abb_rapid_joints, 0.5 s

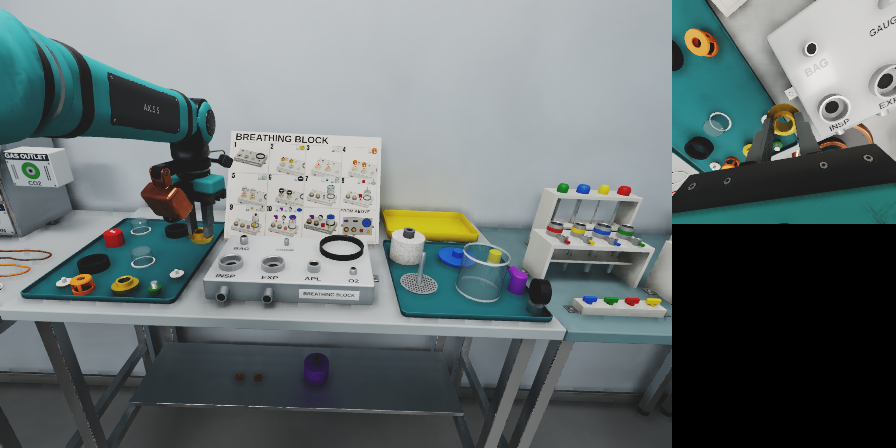R joints 17 1 102 0 77 -162, 636 -175 111, 0 1 -100, -57 -82 -1, 29. Camera -76 -241 436, 86 -29 -41, -30 -95 4
MoveAbsJ [17.1,0.8,102.0,0.5,77.0,-162.4], vmax, fine, tool0;
g_MoveTo 28.9;

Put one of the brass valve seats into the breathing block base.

MoveAbsJ [24.3,-2.5,106.7,0.2,75.8,-166.2], vmax, fine, tool0;
g_MoveTo 0.0;
